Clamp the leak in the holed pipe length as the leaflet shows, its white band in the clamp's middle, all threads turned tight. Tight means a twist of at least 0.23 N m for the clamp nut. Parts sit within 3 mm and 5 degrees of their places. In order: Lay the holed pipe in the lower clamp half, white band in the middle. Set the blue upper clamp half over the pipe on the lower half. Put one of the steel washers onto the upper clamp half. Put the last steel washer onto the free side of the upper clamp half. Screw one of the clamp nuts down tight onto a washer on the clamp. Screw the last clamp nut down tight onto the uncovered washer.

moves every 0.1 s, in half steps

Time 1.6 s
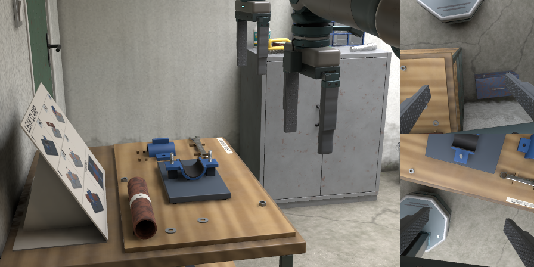C517 R531565603500600500472500596128e587480666 L547579491500600500528500404128e584521415

R503498499 L503498499
B500496499
B500486498
B501472496
B501458495
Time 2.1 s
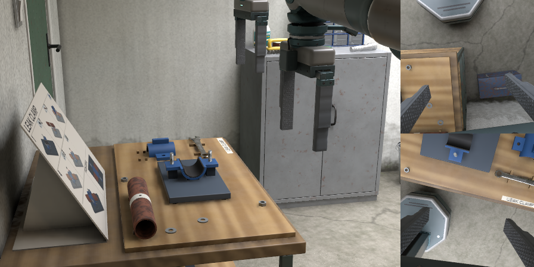C517 R530564609500600501473499596128e586480671 L545579498500600500527500404128e582521421

B502447493
B501440491
B501437491
B501439491
B502444492
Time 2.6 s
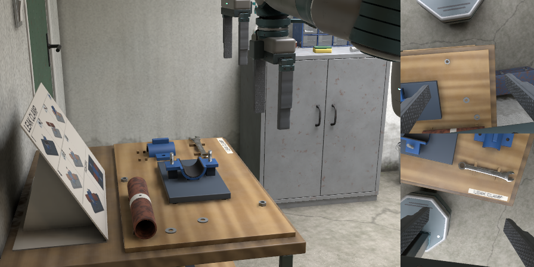C517 R523565645500600500475500597128e581480702 L535579533500600499524499403128e569521452

B501452493
B501462495
B501476497
hold
hold
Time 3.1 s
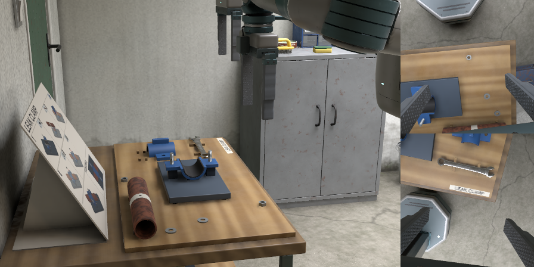C517 R520565660500600499477501597128e578480719 L530579547500600499523499403128e563521469

hold
hold
hold
hold
hold
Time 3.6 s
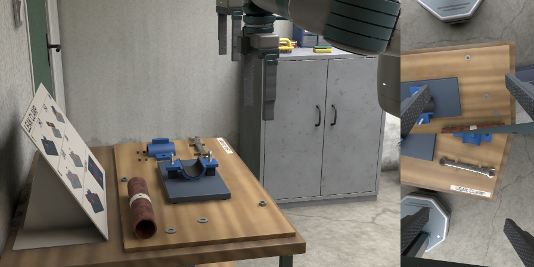C517 R520565659500600500477500597128e578480719 L530579547500600499523499403128e563521469

hold
hold
hold
hold
hold
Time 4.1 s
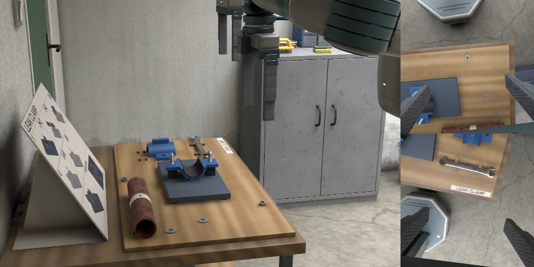C517 R520565659500600500477500597128e578480719 L530579546500600500523499403128e563521469

L491502497500494500460
L477506492500486500460
L459514490500474500460
L443520489500464500484
L429524486500456500500
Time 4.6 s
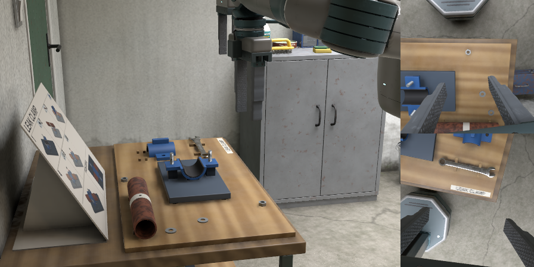C517 R520565659500600500477500597128e578480719 L524581545501600500536499407072e562522470

L420526485500452500500
L417528482499448502500
L415528481499448502500
L415528481499448502500
L413528483499448502500
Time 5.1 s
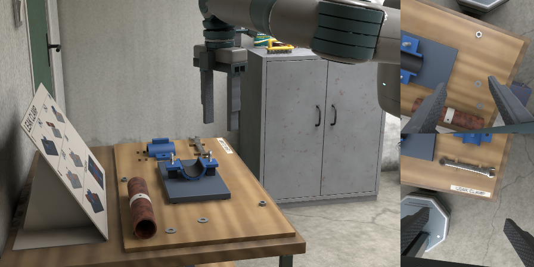C517 R520565659500600500477500597128e578480719 L508587542501600500564499423072e559526474

L415530483499448502500
L415530483499448502500
L415528483501448503500
L415528483501448503500
L415528481499448502500
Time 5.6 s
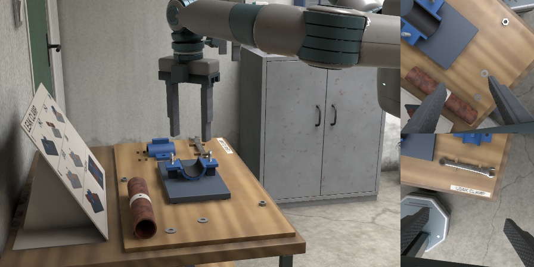C517 R520565659500600500477500597128e578480719 L491592540501600500586499450072e554529481

L415530483499448502500
L415530483499448502500
L417532484499448502500
L419538485499448502500
L423544484499448502500
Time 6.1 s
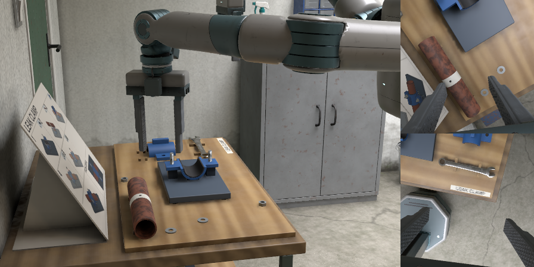C517 R520565659500600500477500597128e578480719 L475599537502600500598498482072e549533493

L429552484499448502500
L439560487499450504500
L455564489499454504500
L468562493499460504500
L483556494499472502500
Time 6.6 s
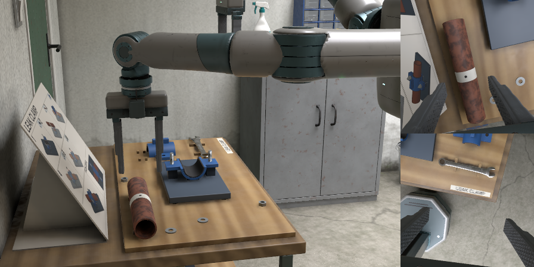C517 R520565659500600500477500597128e578480719 L464610535501600500599499512072e545540506

L492548497499482502500
L499532497
hold
hold
hold
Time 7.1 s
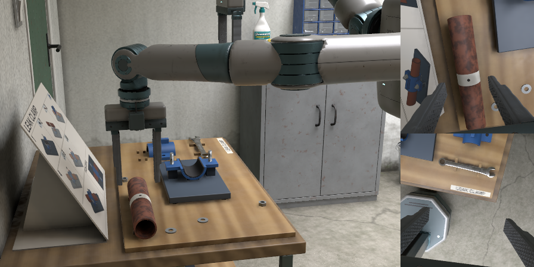C517 R520565659500600500477500597128e578480719 L463616535500600500598500518072e545544508

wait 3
L505496498
L507496498
hold
L507496498
hold
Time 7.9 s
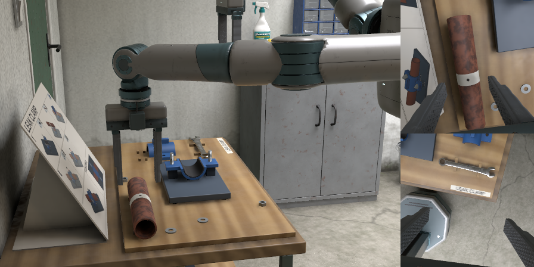C517 R520565659500600500477500597128e578480719 L464615535500600500598500518072e545544507

hold
hold
L505518498
L505542498
L507564498
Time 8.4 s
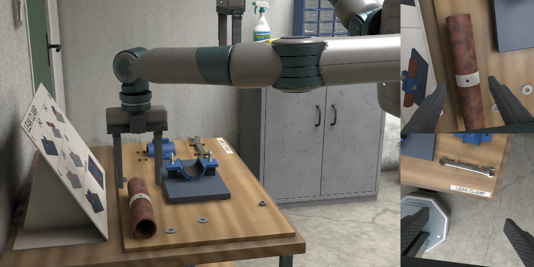C517 R520565659500600500477500597128e578480719 L464617535500600500598500518072e545545507

L505574498
L507566498
L504550499
L504530499
hold
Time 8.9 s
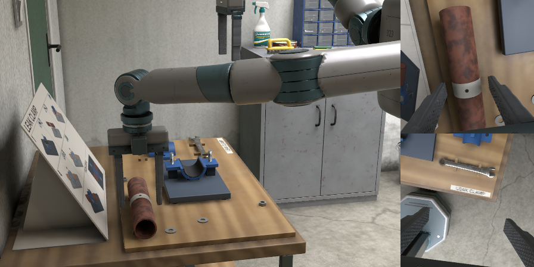C517 R520565659500600500477500597128e578480719 L464629534500600500598500518072e545551508

hold
hold
L505498498500500500460
L505498498500500500460
L505498498500500500460
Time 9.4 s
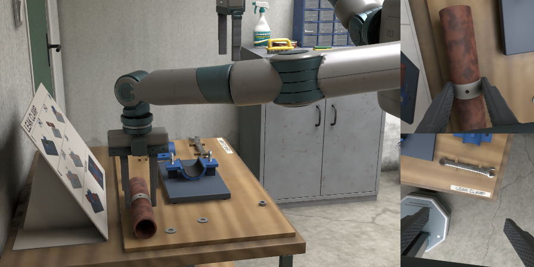C517 R520565659500600500477500597128e578480719 L464630534500600500598500518047e545552508

L505498498500500500490
L504498499500500500490
L504498499500500500490
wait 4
L505478498
L504456499
L506420500
L508384507
L517362523
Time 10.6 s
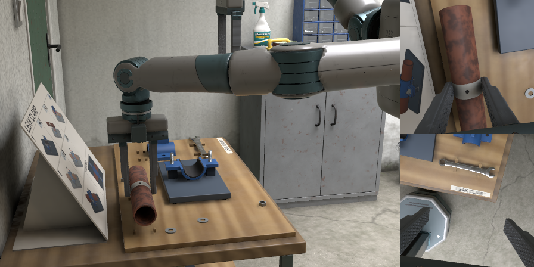C517 R519565659500600500477500597128e579480719 L465620535501600500598499518047e545547507

L531362545
L545384573
L558412594
L570444611
L576466622e499480516
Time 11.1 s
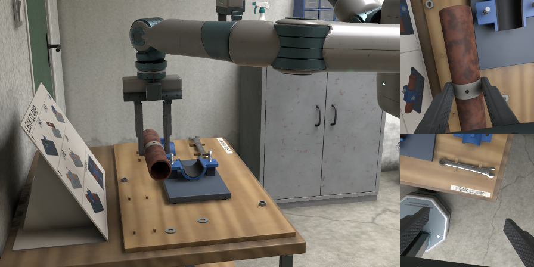C517 R520565659500600500477500597128e579480719 L473602550500600499598500518047e546536504

L580482625e495486528
L579492627e493492538
L579500627e493496544
L576508622e491506550
L565524605e492516548
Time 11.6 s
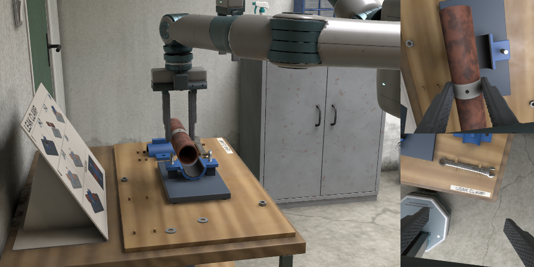C517 R520565659500600500477500597128e578480719 L487603574500600499598500518047e545534510

L554538582e491526544
L535544552e493530532
L522542529e499526516
L511526510e499516510
L508512503e501508504
